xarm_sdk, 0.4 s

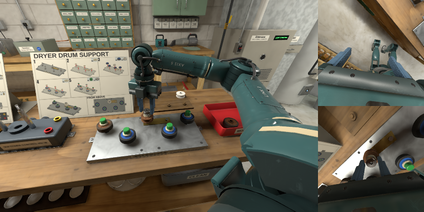R 458 -258 84, -1 0 -100, -84 -55 1, 37. L 309 271 302, 0 1 -100, 0 -100 -1, 110. Base. Head -37 34. Camera 100 -53 382, 66 -49 -56, -60 -80 0
right.set_servo_cartesian([458.2, -257.5, 83.9, 179.6, 0.3, -56.7])
right.set_gripper_position(285)
left.set_servo_cartesian([309.4, 271.1, 301.9, -179.6, 0.2, 0.0])
left.set_gripper_position(850)
base.move(0.0, 0.0, 0.0)
head.move(-36.6, 34.4)

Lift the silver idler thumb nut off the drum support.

right.set_servo_cartesian([458.2, -257.5, 83.8, 179.6, 0.3, -56.7])
right.set_gripper_position(0)
base.move(-0.1, 0.0, 0.0)
head.move(-36.5, 34.4)
